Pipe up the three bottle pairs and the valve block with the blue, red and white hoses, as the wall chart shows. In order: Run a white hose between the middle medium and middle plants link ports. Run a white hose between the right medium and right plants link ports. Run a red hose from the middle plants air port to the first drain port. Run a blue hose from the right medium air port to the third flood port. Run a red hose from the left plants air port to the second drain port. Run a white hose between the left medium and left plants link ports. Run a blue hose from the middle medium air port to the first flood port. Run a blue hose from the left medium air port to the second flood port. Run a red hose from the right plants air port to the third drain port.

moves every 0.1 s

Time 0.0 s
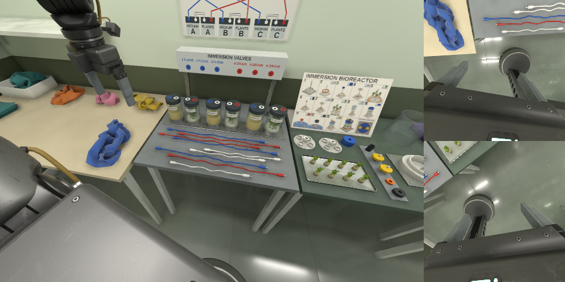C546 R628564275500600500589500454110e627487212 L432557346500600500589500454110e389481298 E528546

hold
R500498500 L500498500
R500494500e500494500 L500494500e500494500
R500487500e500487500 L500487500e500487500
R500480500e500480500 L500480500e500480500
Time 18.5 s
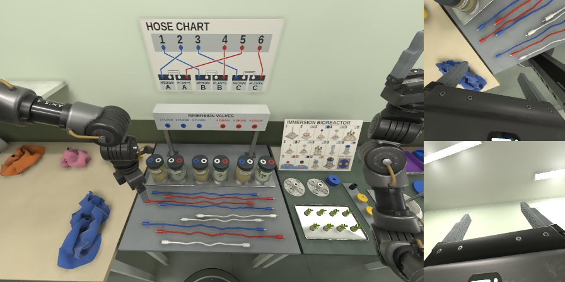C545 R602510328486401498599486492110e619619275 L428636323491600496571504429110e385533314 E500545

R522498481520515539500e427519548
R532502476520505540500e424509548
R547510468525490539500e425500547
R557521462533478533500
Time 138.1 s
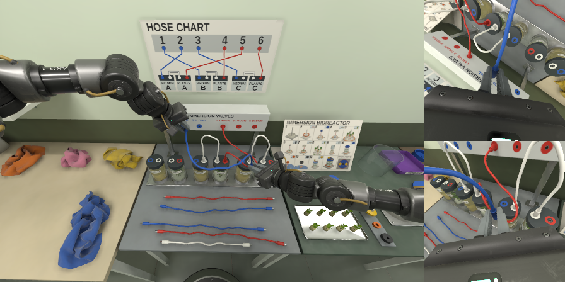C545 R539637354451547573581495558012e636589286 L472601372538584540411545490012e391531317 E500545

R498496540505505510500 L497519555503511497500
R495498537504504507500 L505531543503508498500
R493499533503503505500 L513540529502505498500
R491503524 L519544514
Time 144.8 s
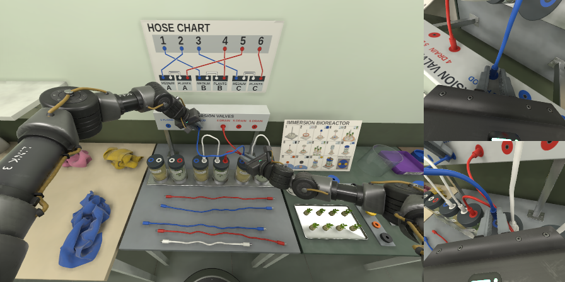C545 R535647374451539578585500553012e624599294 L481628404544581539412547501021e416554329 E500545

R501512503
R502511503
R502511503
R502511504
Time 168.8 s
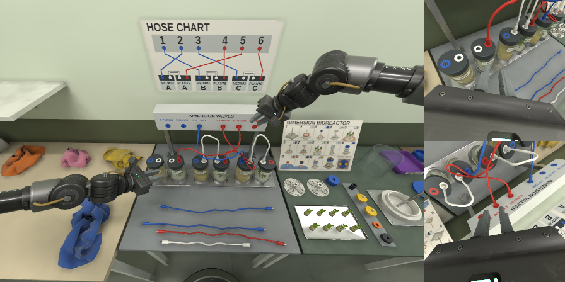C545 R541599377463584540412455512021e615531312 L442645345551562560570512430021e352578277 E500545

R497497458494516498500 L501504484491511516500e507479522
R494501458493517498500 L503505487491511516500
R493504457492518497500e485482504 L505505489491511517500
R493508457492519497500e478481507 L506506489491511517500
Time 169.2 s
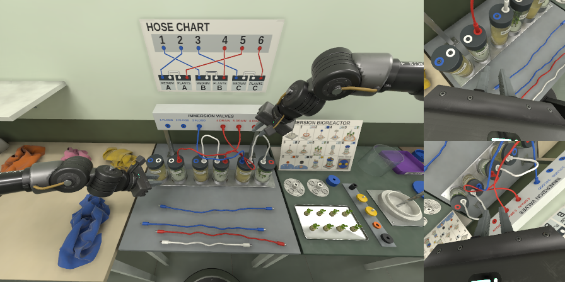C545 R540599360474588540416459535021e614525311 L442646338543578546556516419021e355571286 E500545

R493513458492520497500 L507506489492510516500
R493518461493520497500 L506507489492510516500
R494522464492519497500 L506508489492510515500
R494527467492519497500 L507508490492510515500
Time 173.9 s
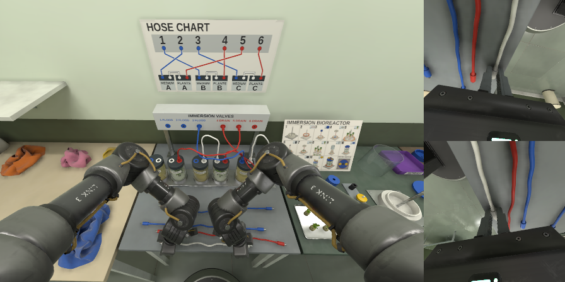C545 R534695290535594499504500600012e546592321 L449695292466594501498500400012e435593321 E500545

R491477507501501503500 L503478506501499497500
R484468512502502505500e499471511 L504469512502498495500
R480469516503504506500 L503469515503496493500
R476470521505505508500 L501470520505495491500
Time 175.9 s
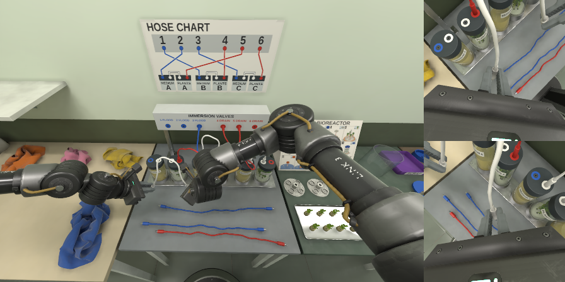C545 R472648333463580547559481578012e549566329 L435648333539579547557519420012e352567282 E500545

R464483520510509517500e490510497 L484483519509491482500
R466484522510509518500e491509496 L484483522509491482500
R467484524510509518500e490506496 L485484524510491482500
R470485528510509517500e488499498 L486485529510490482500
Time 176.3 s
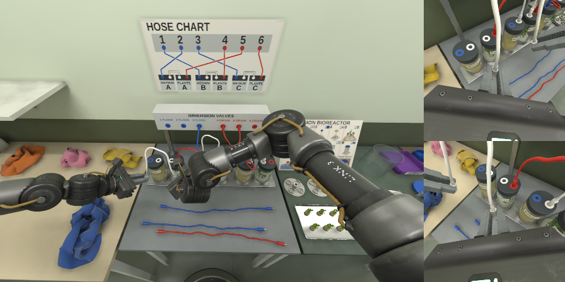C545 R458642341453563562572487568012e545569327 L429641341549562561570513430012e346568269 E500545

R475486534510509517500e485492498 L488486534510490483500
R484489544510509517500e488490499 L493488544509490483500
R491491554510508516500e495500499 L499492553508491484500
R493495557508506513500e501514498 L507495557507493487500
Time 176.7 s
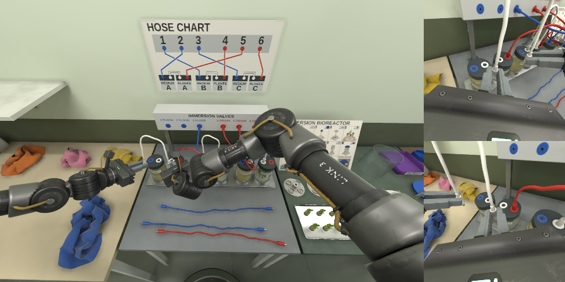C545 R451637357450544575582496557012e541568327 L425637357552542574580504441012e348574272 E500545

R491500553506504509500e502526495 L513500552505495491500
R490509540503502505500e497530493 L515509539502497495500
R490517525e493531491 L513517524
R492520511e494526491 L507520510
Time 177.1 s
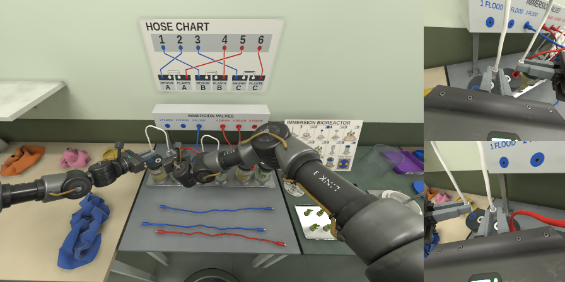C545 R447639373450535579585500553012e539578324 L429640372552535578583499444012e355580281 E500545

R495516504e497521492 L503516503
R499509500e498511496 L501510500
R501504499
hold
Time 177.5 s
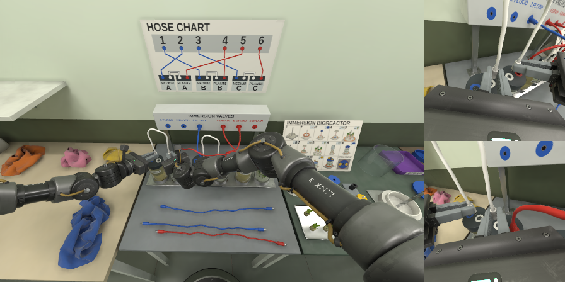C545 R446644374450535579585500553012e539584322 L430644374552535578583499445012e358583284 E500545

R501500500
hold
hold
R500504500 L501504501
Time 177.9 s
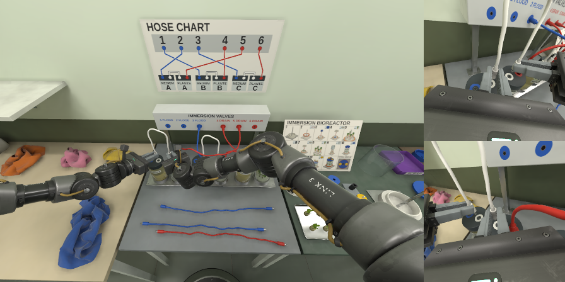C545 R446644374450536579584500554012e539584322 L430644374552535578583499445012e358583284 E500545

R501508499e500510497 L502508501
R501511499e499514496 L502510501
R501511499e501514495 L501510500
R500509500e500512495 L500509500
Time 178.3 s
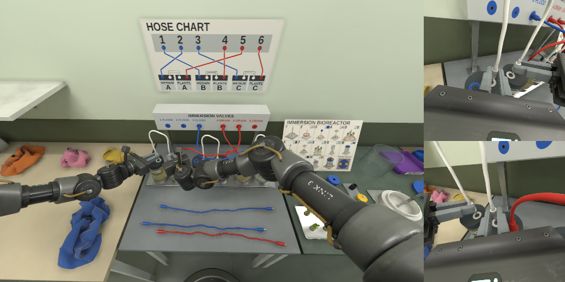C545 R446648374450536579584500553012e539587321 L431647374552535578583499445012e359585284 E500545

R500507500e501512495 L500508499
R500507499e500511496 L500507499
R500508499e501511495 L500507500
R500508499 L500508500
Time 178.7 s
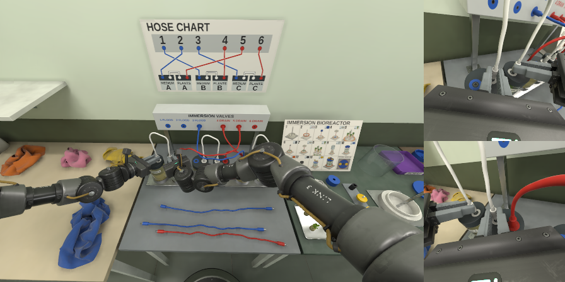C545 R446651374450535579584500554012e539592319 L430650374552535578583499445012e360587285 E500545

R501508500499500499500 L501510501499500501500
R501508501
L501508501
hold
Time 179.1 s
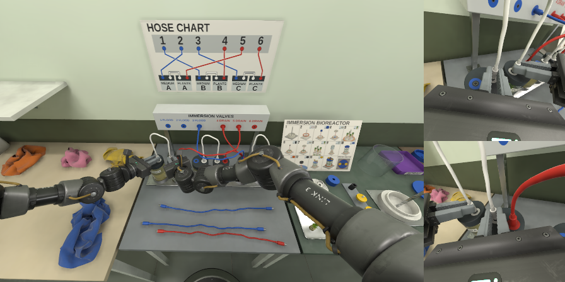C545 R446652375450535579585500553012e539593319 L430651375552534578583500445012e360588286 E500545

hold
R501510500498500498500 L501512501497500501500
R501516500497500498500 L501517501496500502500
R501521500496500497500 L501523501496500503500
R501526501495500497500 L501528501495501503500
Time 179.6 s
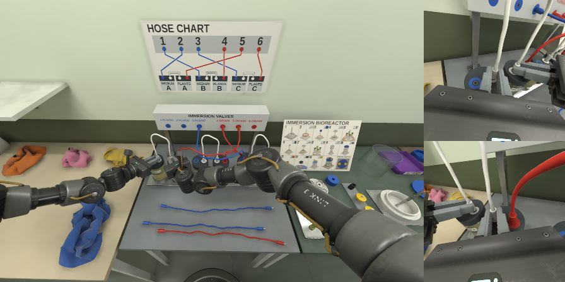C545 R445653376450535579585500553012e538595319 L430653376551535579584501445012e361589287 E500545

R501523501 L501528501494501503500
R501523501494499496500
hold
R501522501494499496500 L501523501
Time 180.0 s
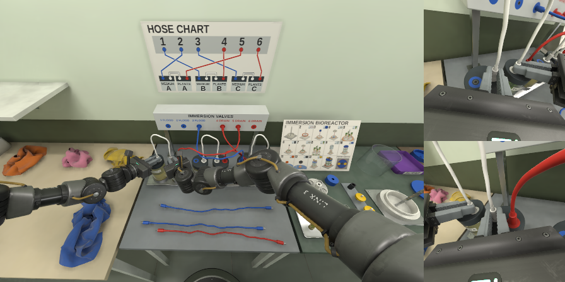C544 R445654377450535580585500553012e537596319 L430653377551534579584500445012e361590288 E500545

R501516501496499497500 L501517501495501502500e501498504
R501508501497499498500 L501509501497501501500e499497502
R501502501499499499500 L501503501498501500500e498496500
R501496501500500500500 L501497501500501499500e498496499
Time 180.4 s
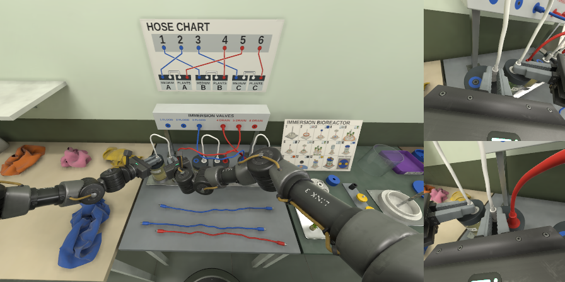C545 R446653374450534579584500554012e539594318 L430652374552534578583500445012e361588285 E500545

R501495501 L501496501e499497500
R501495500 L501496500
hold
R501495500
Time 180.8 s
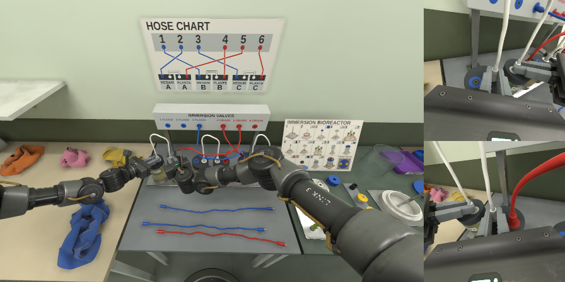C545 R446653373450536579584500554012e540594317 L431652373552535578583499444012e361588284 E500545

L501496500
R501495500501500501510 L500496500501500500510
R501495500502500501509 L500496500501499500509
hold
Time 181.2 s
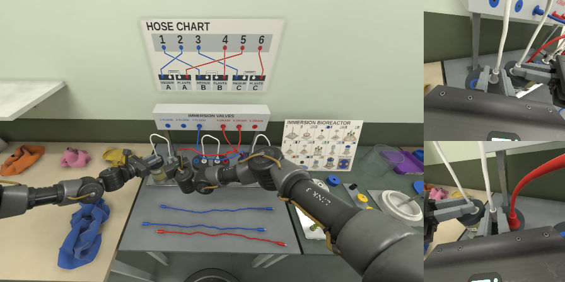C545 R446652374450535579585501553020e540594318 L430651374552534578584500445021e360587285 E500545

L501501498500500500500
hold
hold
R503499495e503495503 L497499495
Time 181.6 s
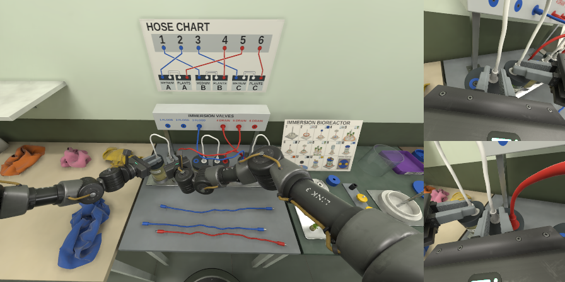C545 R446651374450534579585500553021e539594318 L430651374552534578583500445021e360588285 E500545

R509495485499499499500e511491507 L491495485
R515491475499499498500e518487510 L485491474499501502500
R518489469498498497500 L481490469498503503500
R519489465497497495500 L480489466498504506500
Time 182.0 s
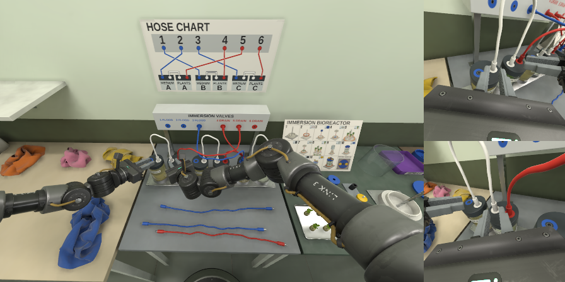C545 R452648365449537578584499555021e545590322 L424648365553537577582501443021e355583279 E500545

R520490464496495493500 L479490464497506507500
R523492462495494490500e531489508 L479491463496507510500
R528493462493492488500e538493506 L481493462494509513500
R533494465492491486500e543502501 L488495466493511515500
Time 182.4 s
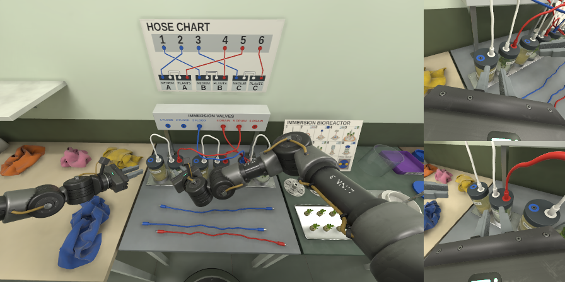C545 R461645350449550570578492562021e557586325 L417645350554549569576509435021e347573268 E500545

R538497470491490485500e546509497 L495497471493512516500
R542500476491490485500e541509495 L501500478493512516500
R544502482491490485500e533501497 L504503482493511517500
R545504485491490484500e526491501 L507504486492511517500
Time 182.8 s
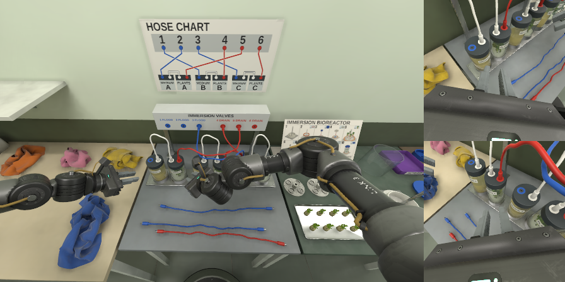C545 R477644341451566557567486573021e573588324 L417645342551566556562517423021e344566264 E500545

R546505488491490484500e521481503 L510504487492511516500
R548506489491490483500e521475506 L512505489492511516500
R549507489491490483500e520474505 L513506489493511516500
R550507489491490484500e520475502 L514506490493512517500
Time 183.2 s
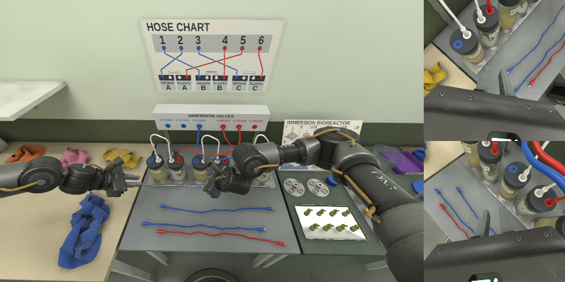C545 R495647337460581543552481583021e581580325 L422647337542580542546521413021e347563273 E500545

R552508490490490484500 L514506490492512517500
R553509491490490484500 L514507491492511517500
R555510490490490483500 L515509491493511516500
R556511490491491484500 L515510491493511516500e532491545
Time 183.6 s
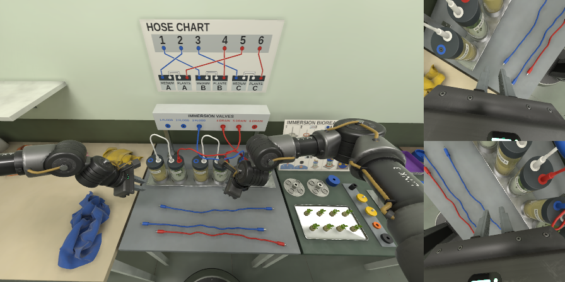C545 R514650333473592528537483591021e591572324 L427650334529592528527520406021e355560288 E500545

R558512490491491484500 L515512491493511517500e538491548
R560513491491490484500 L516512492493511517500
R561515491491490484500e522490493 L518515491492511516500
R561517492491490484500e518485495 L517517492492511516500
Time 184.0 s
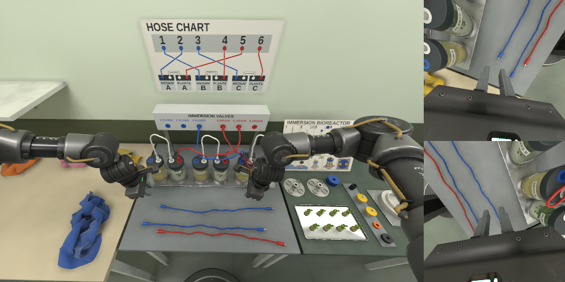C545 R537655330490598515521487597021e600568322 L433655330511598515509514401021e370558305 E500545

R560521492491491485500e515487495 L517521493493511516500
R556526494491491485500e512498495 L516526495494511516500
R550533496492491486500e505509496 L514533496494510515500
R540537499493492487500 L511537498494509513500
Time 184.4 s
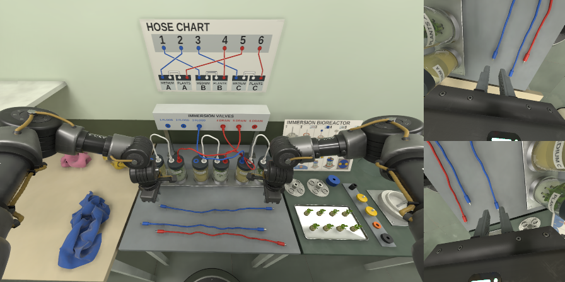C545 R558666328508600504508495600021e605567320 L439666329493600506493506400021e391562319 E500545

R528538501495494490500 L507538501495507511500
R516534502496496493500 L504535502497505508500
R507528502498497495500 L501528502498503505500
R502517502499498497500 L500517502499502502500
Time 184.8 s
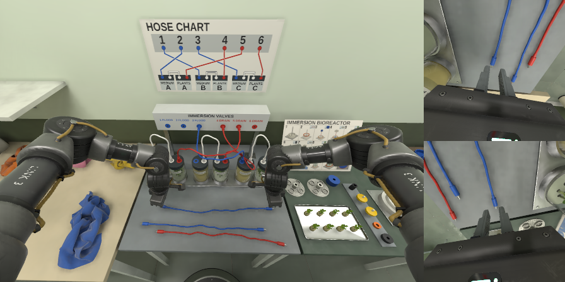C545 R564678329517599500502500600021e602574320 L441678329483599502486500401021e404572323 E500545

R500508500 L500508501
L500502500
hold
hold
hold
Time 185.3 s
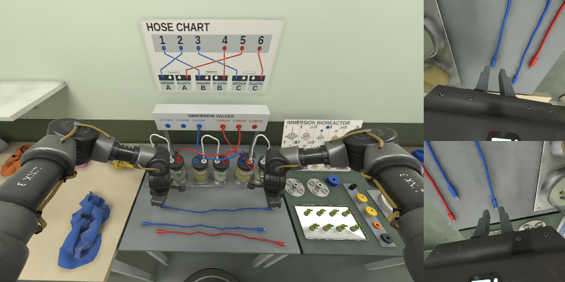C545 R564680329518598500501500600021e600576320 L441680330483599502486500401021e405573323 E500545

R502506501500500495500 L498506500501501505500
R503513501500500491500 L496513501502502509500
R504520500500500488500 L495520501502503513500
R505522500500500487500 L494522502502503513500e536517503
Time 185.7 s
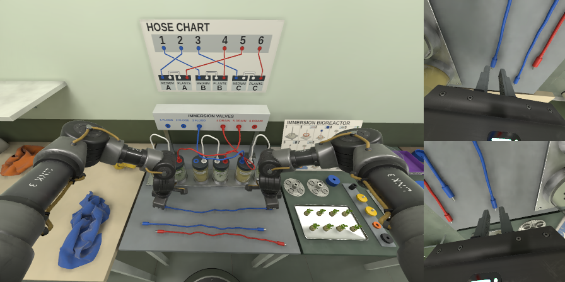C545 R565683329525597500501500600021e594579322 L440683330476597504484500401021e412577324 E500545

R506524499500500489500 L496524501502503511500
R504522500500500492500 L496522501502502508500
R503518500500500495500 L497518500
R501512500 L498512500501500502500
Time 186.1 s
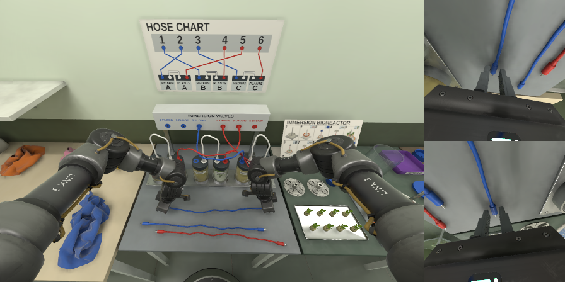C545 R567692329538593499501500600021e584587322 L438692330463593507481500402021e422584324 E500545

R500506500 L499506500
hold
hold
R500500500500500500492 L501500499500500500492
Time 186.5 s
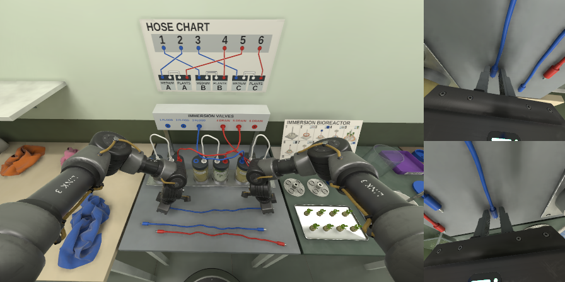C545 R567694329538592500501500600021e583588322 L438694330462592507481500402021e423585323 E500545

hold
hold
hold
hold
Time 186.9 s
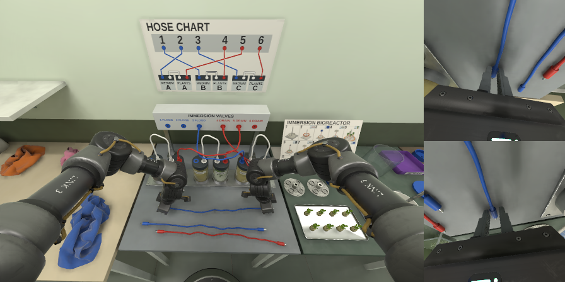C545 R567694329538592500501500600021e583588322 L438694330462592507481500402014e423585323 E500545

hold
R501500499
hold
hold
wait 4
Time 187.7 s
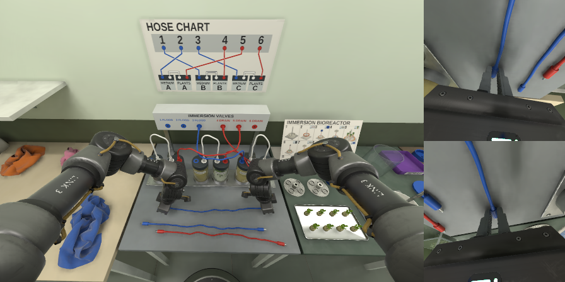C545 R567694329538592500501500600013e583588322 L438694330462592507481500402014e423585323 E500545

R500502500 L500502500
R500504500 L500504500
R500506500 L500506500
R500507500 L500507501
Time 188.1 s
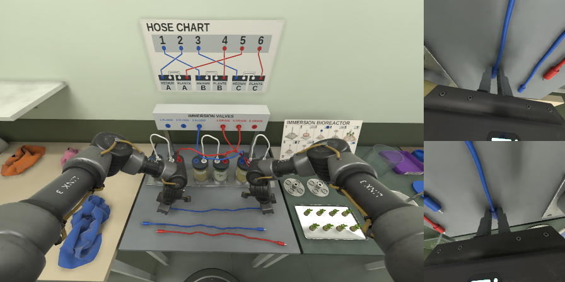C545 R567694329539592500501500600014e583589322 L438694331462592508481500402014e423586324 E500545

hold
R500505501500500500493 L500506501500500500493
R500503501500500500493 L500504501500500500493
R500502501500500500493 L500502501500500500493
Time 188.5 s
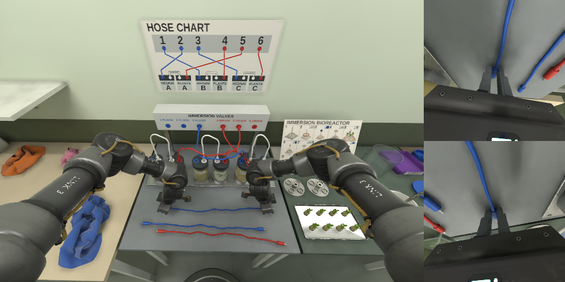C545 R567694329539592500502500600013e583589322 L438694331462592507481500402013e424586324 E500545

R500501501
hold
hold
R495490501500501501500 L503490501500501499500
R490478501501502503500e503483506 L505477500501502499500
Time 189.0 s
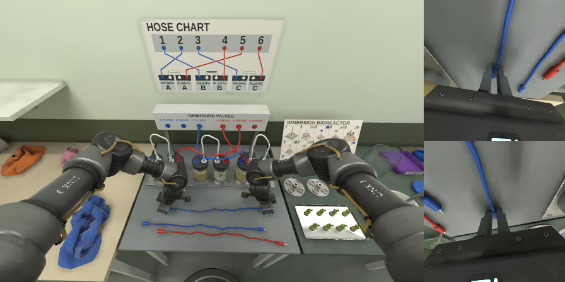C545 R567694329539592499502500600012e583588322 L438694330462592508481500402012e423585324 E500545

R483469502503503505500e503473509 L507466500501505498500
R479467500504503507500e502468510 L507463498501507498500
R473467500505505509500e503470508 L505461499502509497500
R469467500506506511500 L505461499503510497500
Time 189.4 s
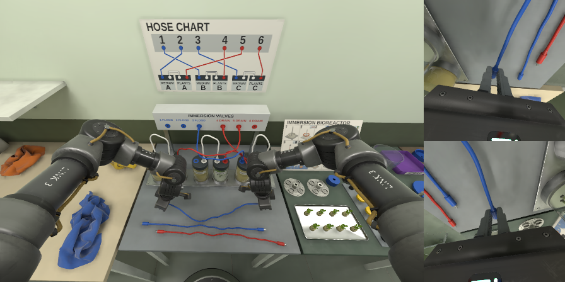C545 R559682329531595503506495600012e584577325 L441680330466593512473503404012e420575326 E500545

R465468501507508514500 L504460501503512496500
R462469501508508515500 L504459501503514496500
R460471502509509516500 L503458503504515496500e485463502
R459472503510509517500 L502458504504516495500
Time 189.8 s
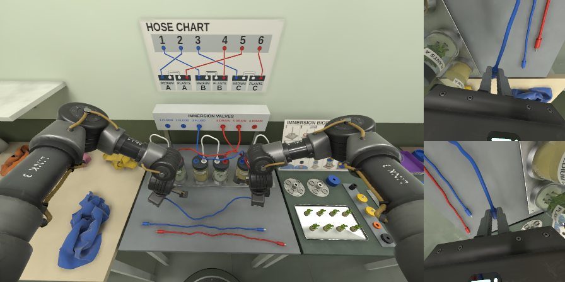C545 R545670329513599510519487597012e588571326 L442664330474594522456509411012e414562327 E500545

R459474504510509517500 L501459506504516495500
R460476505509509517500 L499459508503516495500
R460478506509509517500e501496500 L498460510504516495500
R461479507509509517500 L497460512504516495500
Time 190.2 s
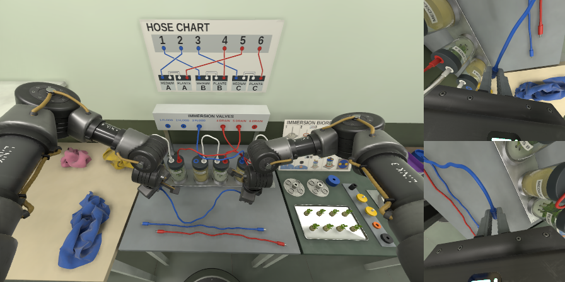C545 R530660331493597522534481592012e590568326 L442649333486594531439517422012e404549325 E500545

R460480507510509517500 L497459513504516495500
R461481507510509517500 L496459513504515495500
R460482507510509517500 L496459514504515495500e459474476
R461482508509509516500 L495460514504516495500e460477473
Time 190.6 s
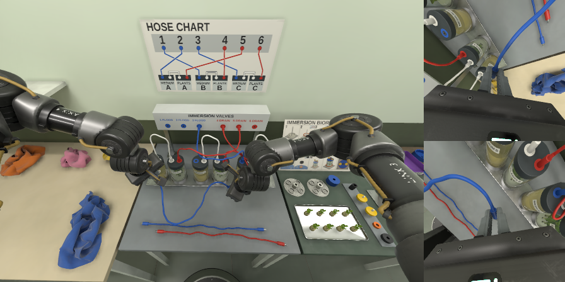C545 R515653334476590536549479585012e588570326 L441633338499592538426525438012e389539317 E500545

R460482509509509517500 L495460516504516495500
R462483510510509517500 L494461516504516495500
R463484511510509517500e492518497 L493461519504516495500
R463484512510508517500e493519496 L493462521504516495500
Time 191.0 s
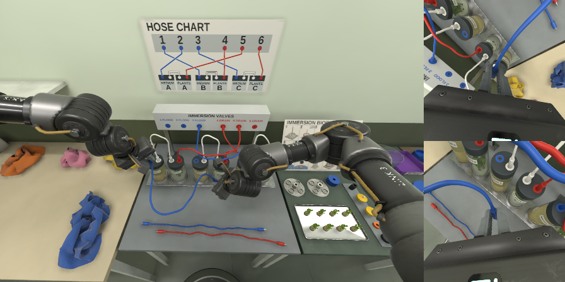C545 R500646338462578550563482575012e585575326 L438618345513590542416533456012e373533305 E500545

R464483514510508517500 L493464525504516495500
R467484517510509517500 L493467529504516495500
R471485521510509517500e500517494 L492472535504516495500
R476487526509509516500 L491477542504515495500
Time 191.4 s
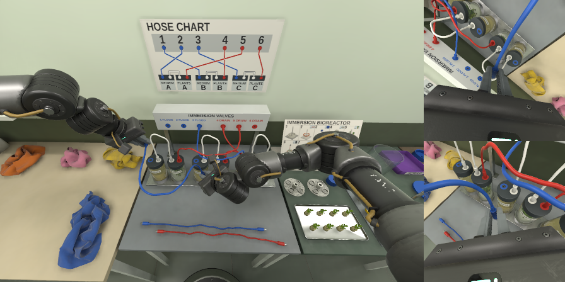C545 R487640344454561564575489565012e583583324 L436604356528586542412540476012e364532297 E500545

R484488532509508515500e495499501 L490487550504514496500
R492491537508506513500e494497502 L490498555503512497500
R497493541507505511500e494495503 L492510557503511497500
R498495542506505509500e492497503 L498520554503509498500
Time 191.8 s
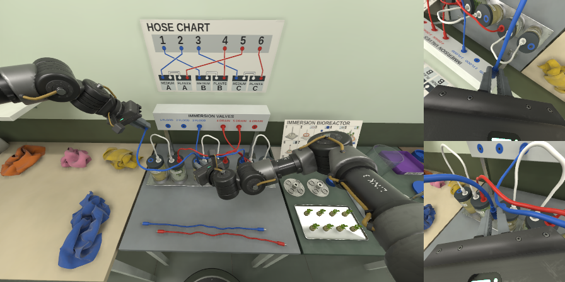C545 R482637357451546574582496557012e581583324 L432602376540583539411545493012e367535300 E500545

R495498537505504507500e491502501 L505532541502506498500
R493500531503502505500e491505500 L513540528502504499500
R491503523502501503500e490504500 L519544513
R492506517e490504500 L521541505
